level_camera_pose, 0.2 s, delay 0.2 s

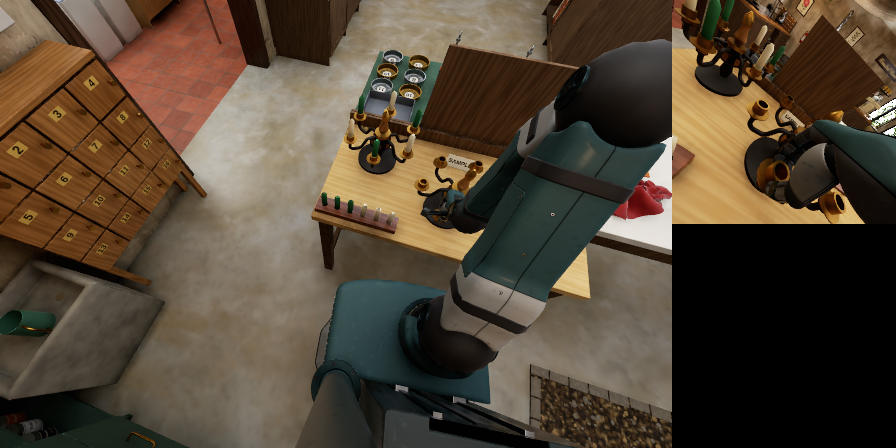R 336 729 388, 1 100 4, 42 -4 91, 23, tips 15 27 124, 24 65 126, 5 64 125. Base. Camera 886, 0 90 43, 100 0 0
R584682347501600504542496591023t500500500i500500500m500500500 B500500500

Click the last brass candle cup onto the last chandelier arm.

R584682347501600504542496591043t500491500i500511500m500512500
